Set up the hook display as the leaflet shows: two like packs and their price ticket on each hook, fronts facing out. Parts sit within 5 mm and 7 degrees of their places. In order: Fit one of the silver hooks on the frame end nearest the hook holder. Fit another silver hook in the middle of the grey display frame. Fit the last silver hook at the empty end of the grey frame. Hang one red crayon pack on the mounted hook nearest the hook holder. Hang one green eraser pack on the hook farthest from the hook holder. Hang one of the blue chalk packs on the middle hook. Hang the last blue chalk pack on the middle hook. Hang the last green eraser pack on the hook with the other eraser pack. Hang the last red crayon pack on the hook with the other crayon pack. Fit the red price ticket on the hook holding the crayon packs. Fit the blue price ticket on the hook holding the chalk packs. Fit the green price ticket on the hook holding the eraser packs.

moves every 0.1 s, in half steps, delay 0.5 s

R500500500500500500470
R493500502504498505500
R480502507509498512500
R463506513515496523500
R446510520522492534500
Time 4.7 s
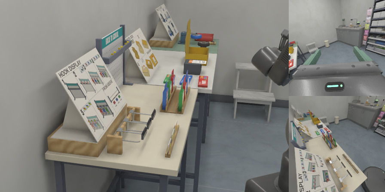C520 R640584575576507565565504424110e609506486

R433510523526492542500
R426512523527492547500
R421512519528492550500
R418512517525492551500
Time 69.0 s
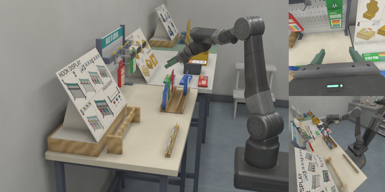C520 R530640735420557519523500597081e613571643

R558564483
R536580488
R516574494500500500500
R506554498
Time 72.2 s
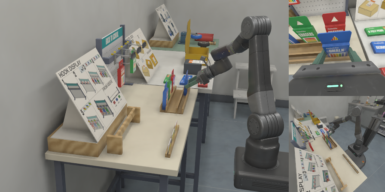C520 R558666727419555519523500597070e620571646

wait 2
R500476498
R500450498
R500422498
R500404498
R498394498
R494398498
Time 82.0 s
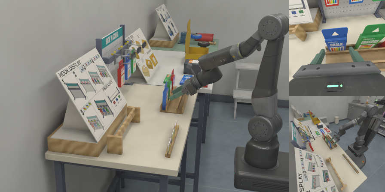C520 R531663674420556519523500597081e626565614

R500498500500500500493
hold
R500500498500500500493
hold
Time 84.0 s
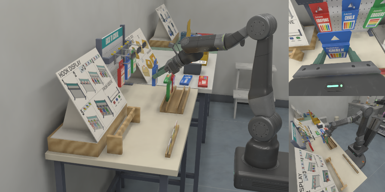C520 R510641694420557518523500597069e615566622

hold
hold
hold
hold
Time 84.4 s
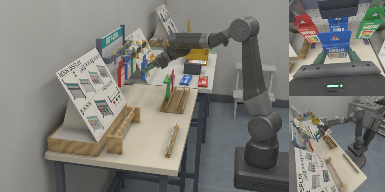C520 R497639710420557518523500597069e603571634

hold
hold
R502496496
hold
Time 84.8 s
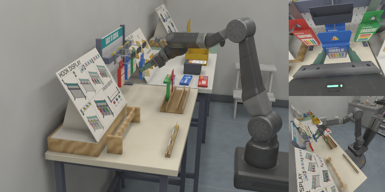C520 R495639713420556519523500597069e601572636

hold
R502498498
hold
R498498500
R490498504
R480498506
R474496506
R472496504
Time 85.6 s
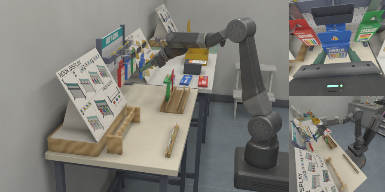C520 R495639712420556519523500597069e601572636

R472498504
R474500504
R476504504
R478504504
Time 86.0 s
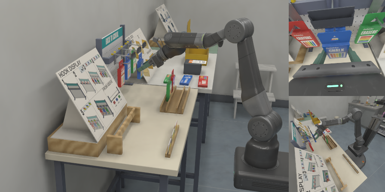C520 R492639714420557519523500597069e599573637

R478500504
R482498504
R488500502
R494502500
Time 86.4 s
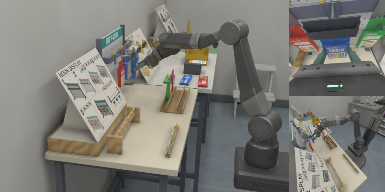C520 R486639715420557519523500597069e594575639

R498508498
R502508498
hold
hold
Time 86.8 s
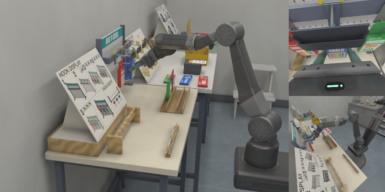C520 R481640716420557519523500597069e591577641

R502500498500500500512
hold
hold
hold
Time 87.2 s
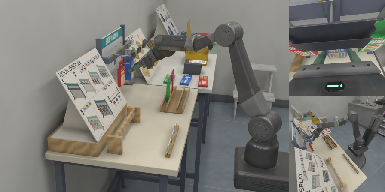C520 R480641716420556519523500597069e590578641

hold
hold
R514496496
R536496490
R564494485
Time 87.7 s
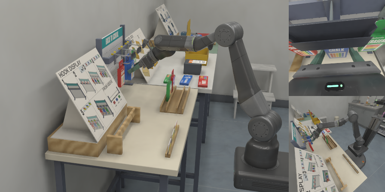C520 R480642716420557519523500597081e590578641

R586494479
R600494475
R604494475
R604494475500500500500
R604494475
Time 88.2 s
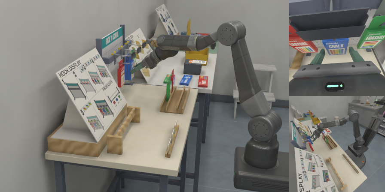C520 R484642716420556519523500597081e592576640

R604496473500500500500
R604498473
R598508475500500500500
R588526479
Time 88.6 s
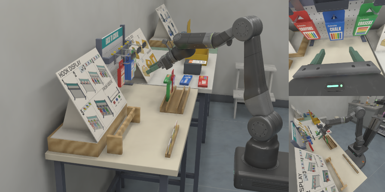C520 R507640710419556519523500597081e606570633

R568552483
R546576489
R526580494
R510564498500500500500
